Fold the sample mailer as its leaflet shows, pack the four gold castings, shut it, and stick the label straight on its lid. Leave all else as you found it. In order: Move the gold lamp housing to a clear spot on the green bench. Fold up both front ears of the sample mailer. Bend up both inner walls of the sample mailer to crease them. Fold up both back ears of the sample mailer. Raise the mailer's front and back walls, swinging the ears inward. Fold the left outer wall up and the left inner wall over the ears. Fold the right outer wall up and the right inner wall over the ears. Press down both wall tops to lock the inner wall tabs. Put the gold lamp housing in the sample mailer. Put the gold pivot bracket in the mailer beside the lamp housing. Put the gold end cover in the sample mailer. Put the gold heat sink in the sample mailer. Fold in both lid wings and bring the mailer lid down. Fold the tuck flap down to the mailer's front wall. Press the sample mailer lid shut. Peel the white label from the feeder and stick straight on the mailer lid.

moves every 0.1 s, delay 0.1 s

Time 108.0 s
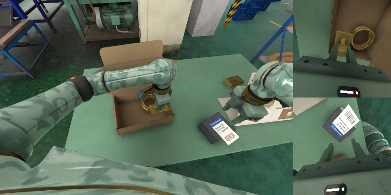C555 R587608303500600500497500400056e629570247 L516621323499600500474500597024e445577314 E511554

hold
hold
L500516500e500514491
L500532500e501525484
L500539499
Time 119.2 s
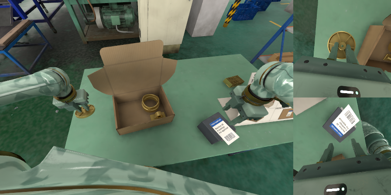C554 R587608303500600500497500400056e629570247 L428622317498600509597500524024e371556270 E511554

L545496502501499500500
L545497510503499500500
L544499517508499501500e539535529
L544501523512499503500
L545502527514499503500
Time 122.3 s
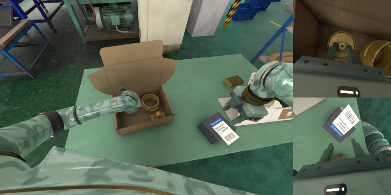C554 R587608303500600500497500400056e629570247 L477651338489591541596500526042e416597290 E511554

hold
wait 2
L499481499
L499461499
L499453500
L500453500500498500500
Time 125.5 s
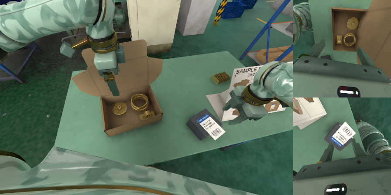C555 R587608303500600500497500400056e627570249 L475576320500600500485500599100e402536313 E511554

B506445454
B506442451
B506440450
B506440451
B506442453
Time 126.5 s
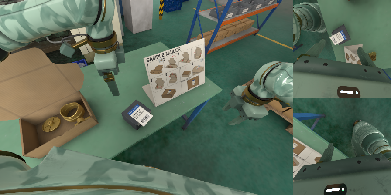C554 R587608303500600500497500400056e626570248 L475576320500600500485500599100e402536313 E511554

B502489491
B501496497
B502499498
B506499496
B509498493
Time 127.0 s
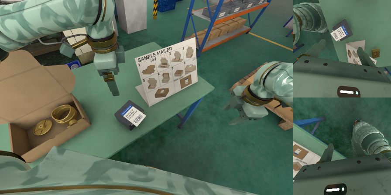C554 R587608303500600500497500400056e629570247 L475576320500600500485500599100e405536314 E511554

B511497490
B514496488
B516495486
B519495484
B521494482
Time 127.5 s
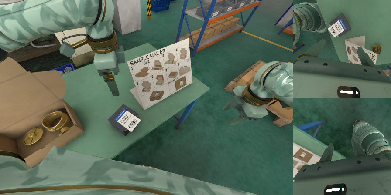C554 R587608303500600500497500400056e629570247 L475576320500600500485500599100e404536313 E511554

B523493480
B525493478
B526492477
B527492476
B529492476
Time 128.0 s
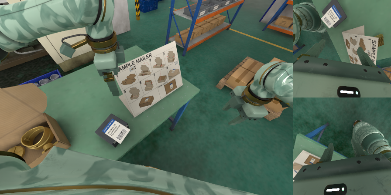C554 R587608303500600500497500400056e628570247 L475576320500600500485500599100e404536312 E511554

B529491475
B529491474
B530491474
B530491474
B530491475
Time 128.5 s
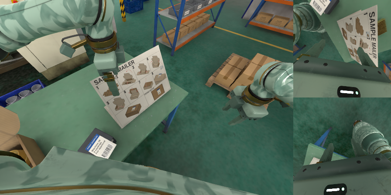C554 R587608303500600500497500400056e628570247 L475576320500600500485500599100e403536312 E511554

B529491475
B527491476
B526492477
B525493478
B524493480
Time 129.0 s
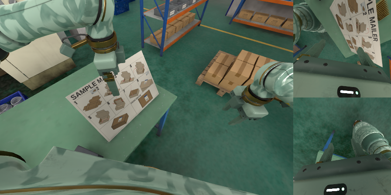C554 R587608303500600500497500400056e628570247 L475576320500600500485500599100e404536312 E511554

B522494482
B519494484
B517495485
B514496487
B511497490
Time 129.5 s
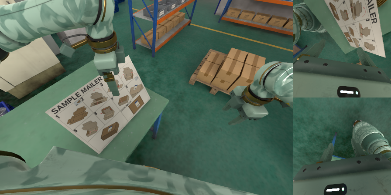C554 R587608303500600500497500400056e628570247 L475576320500600500485500599100e404536313 E511554

B509497492
B507498495
B503499497
hold
hold
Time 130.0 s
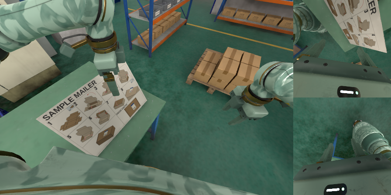C555 R587608303500600500497500400056e629570247 L475576320500600500485500599100e405536314 E511554

hold
hold
L479501509500495500500
L458501518500489500500
L448502521500487500500
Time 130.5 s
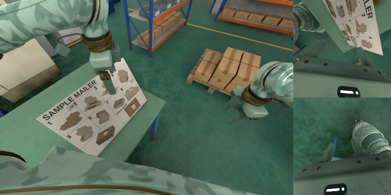C555 R587608303500600500497500400056e628570247 L469576323500600500480500598100e401536312 E511554

L448502522500487500500
L450502523500487500500
L451502522500487501500
L450502522500487501500
L450502522501487501500
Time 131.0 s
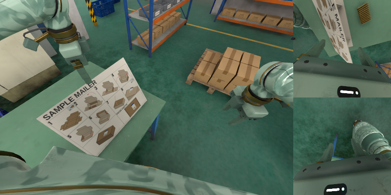C554 R587608303500600500497500400056e629570247 L442577334500600499457501590100e384538297 E511554

L453504521501488500500
L457507519500488500500
L462513517500487501500
L468520514500487501500
L474526511501487500500
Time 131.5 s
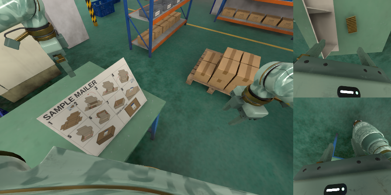C554 R587608303500600500497500400056e629570247 L419582345500600499437501577100e377540288 E511554

L479532509501487500500
L484539507501487500500
L487546506500487500500
L489550506500487500500
L490552506501487500500
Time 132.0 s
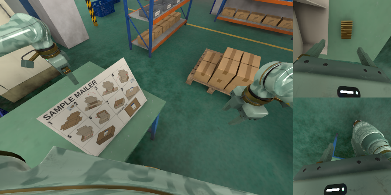C554 R587608303500600500497500400056e629570247 L408603349500600499420501560100e375545285 E511554

L490552505501487500500
L490549504501488500500
L494531503501493500500
L499511501
hold
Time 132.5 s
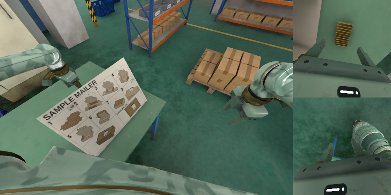C555 R587608303500600500497500400056e629570247 L403625351500600500410500544100e377552286 E511554

hold
hold
hold
L499518500500499500500
L498536499500498500500
L498545499500497500500
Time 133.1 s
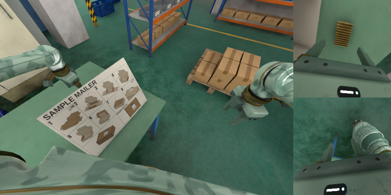C554 R587608303500600500497500400056e629570247 L403628351500600500410500544100e377553286 E511554

L498544499
L499541499500499499500
L500536500
L500525500
L500513499
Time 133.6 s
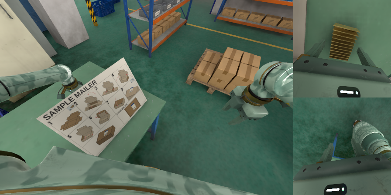C554 R587608303500600500497500400056e629570247 L402650351500600499409501541100e382562289 E511554

L500505500
hold
hold
L500500499500500500460
L500499499500500500460
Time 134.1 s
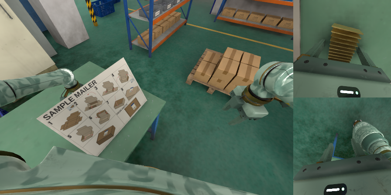C554 R587608303500600500497500400056e629570247 L402654351500600500409500541100e383564290 E511554

L500499499500500500460
L500499500500500500490
L500499500500500500490
L500499500500500500490
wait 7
L501498499
hold
L500498500
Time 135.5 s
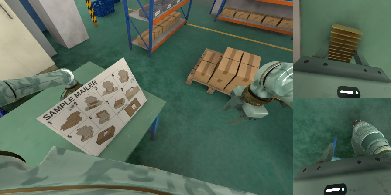C555 R587608303500600500497500400056e629570247 L402654350500600500409500541070e383564290 E511554

hold
L500497500
L500491500
L500481499
L501466499501505501500
L503451499501510500500
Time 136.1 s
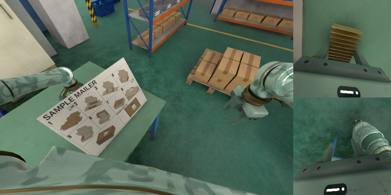C555 R587608303500600500497500400056e629570247 L402650350500600500409500541070e382562289 E511554

L503445498500513500500
L503445498499513500500
L503446499499513500500
L504447499500513500500
L504446499500513501500
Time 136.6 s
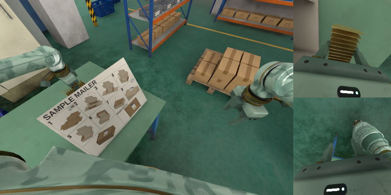C555 R587608303500600500497500400056e629570247 L404623350500600500420500560070e377552285 E511554

L503446498500513501500
L503446499499513500500
L504446499499513500500
L506450498500513500500
L509455497500513500500
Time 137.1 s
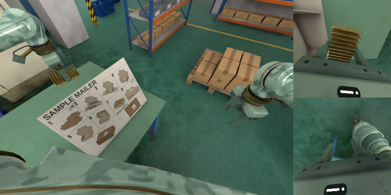C555 R587608303500600500497500400056e629570247 L406594350500600500436500577070e375545284 E511554

L514462494500513501500
L519469493500513501500
L525477490499513500500
L530483488499513500500
L537491485500513500500
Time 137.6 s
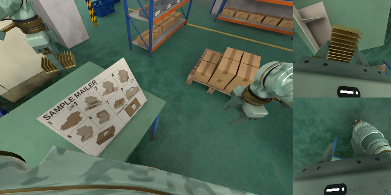C555 R587608303500600500497500400056e629570247 L414576346500600500456500590070e377540288 E511554

L542496483500513500500
L546498482500513500500
L548499481500513499500
L549500480499513499500
L549500480499513500500
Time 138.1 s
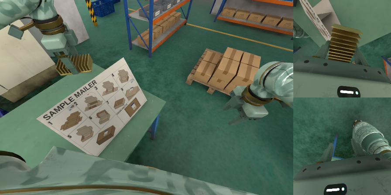C555 R587608303500600500497500400056e629570247 L437574338500600501479499598070e382539295 E511554

L549500480500513500500
L549500480500513499500
L549499480500513499500
L549499480500513500500
L549500480499513500500
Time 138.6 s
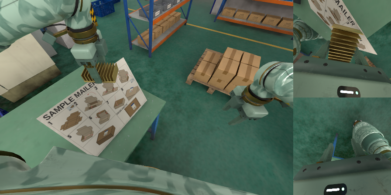C555 R587608303500600500497500400056e629570247 L463575328500600500503500600070e397538308 E511554

L546500481499512499500
L529499488500507499500
hold
hold
L499499500
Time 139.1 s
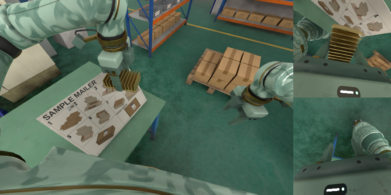C554 R587608303500600500497500400056e629570247 L481575321500600500519500598070e411536317 E511554

hold
hold
hold
L500499500
hold
hold
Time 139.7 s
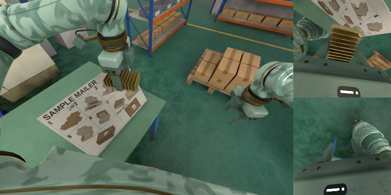C554 R587608303500600500497500400056e629570247 L482575321500600500519500598070e411537317 E511554

hold
hold
B497502505
B491505515
B484508526
B478512536
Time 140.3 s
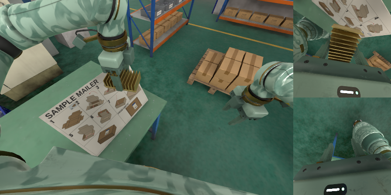C555 R587608303500600500497500400056e628570246 L481575321500600500519500598070e411536316 E511554

B472515546
B467517555
B462519562
B458521569
L499498497 B455523574
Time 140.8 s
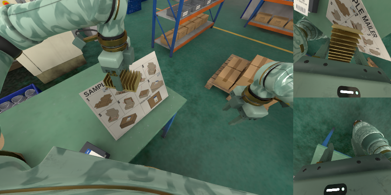C555 R587608303500600500497500400056e629570247 L481575321500600500519500598070e411537317 E511554

B452524577
B450524579
B450524580
B452524579
B454523576
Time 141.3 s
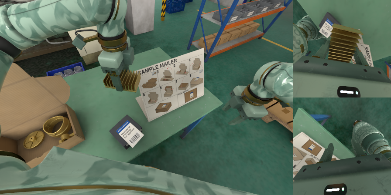C555 R587608303500600500497500400056e629570247 L482575321500600500519500598070e412537317 E511554

B456522572
B459521566
B463519559
B468516551
B474513542
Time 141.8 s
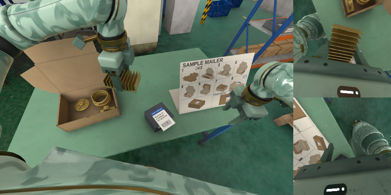C554 R587608303500600500497500400056e630570247 L482575321500600500519500598070e412537317 E511554

B481511533
B487507522
B494503511
B500504507
B506509515
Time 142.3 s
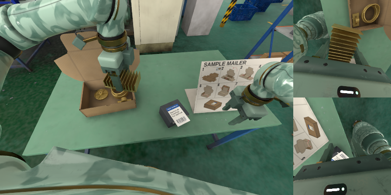C554 R587608303500600500497500400056e630570247 L482575321500600500519500598070e412537317 E511554

B512516529
B517523542
B521528552
B523532559
B524535563
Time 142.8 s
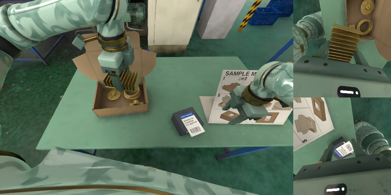C555 R587608303500600500497500400056e629570247 L481575321500600500519500598070e411536317 E511554

B524535564
B523533560
B520529553
B516524543
B512517530
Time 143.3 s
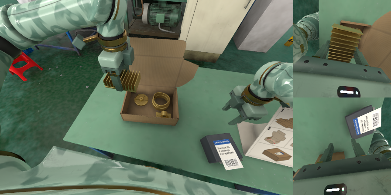C555 R587608303500600500497500400056e629570246 L482575321500600500519500598070e412537316 E511554

B506509516
hold
hold
hold
hold
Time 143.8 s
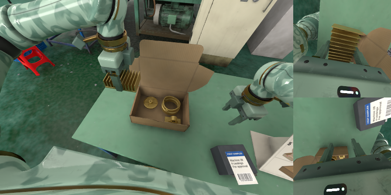C554 R587608303500600500497500400056e629570247 L481575321500600500519500598070e411537317 E511554

hold
hold
hold
hold
hold
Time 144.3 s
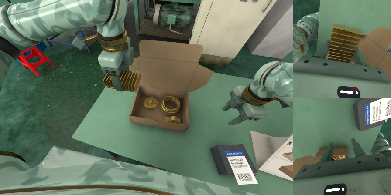C554 R587608303500600500497500400056e629570247 L481575321500600500519500598070e411537317 E511554

L508518502
L516538503
L520547504
L520546505500499499500e516542501
L519546504e517541499
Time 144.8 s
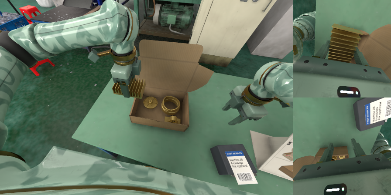C555 R587608303500600500497500400056e629570247 L487589322499600500519500598070e416546319 E511554

L519546504e517539496
L519546504
L520546504
L519546504501499499500
L518543504
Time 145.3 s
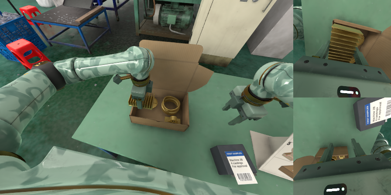C555 R587608303500600500497500400056e629570247 L497614325499600499519501598070e426567317 E511554

L511527502
L504509500500500500500
hold
hold
hold
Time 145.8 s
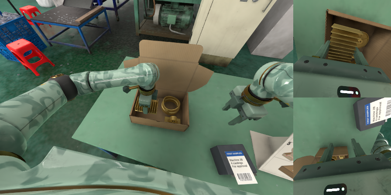C554 R587608303500600500497500400056e629570247 L502627326500600500518500598070e431576314 E511554

hold
hold
L499498499
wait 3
L500514500
L500529500
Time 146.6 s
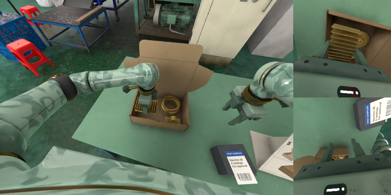C555 R587608303500600500497500400056e629570247 L502627326500600500518500598070e431576314 E511554

L500535499e502525486
L500534499
L500535499
L500533500
L500524499
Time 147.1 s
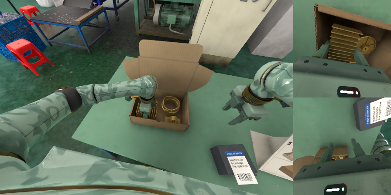C555 R587608303500600500497500400056e629570247 L501645326499600500518501598070e432586307 E511554

L500512499
L500507499
L500506500
L500504500
hold
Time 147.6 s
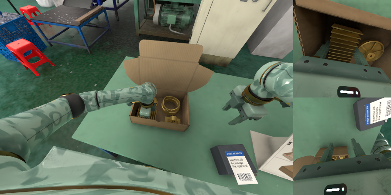C554 R587608303500600500497500400056e629570247 L501653326500600500518500598070e433590304 E511554

hold
L500501499501499500510
L500501499501499500507
hold
hold
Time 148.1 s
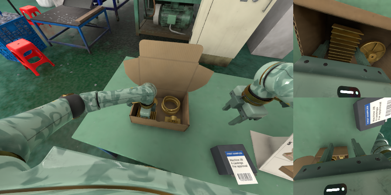C554 R587608303500600500497500400056e629570247 L502654326500600500518500598077e433590304 E511554

hold
hold
R496489518500502502500 L500479500
R493479537500503505500 L499458500
R491474546500504506500 L499449501
R491474545500504505500 L499449500499501500479
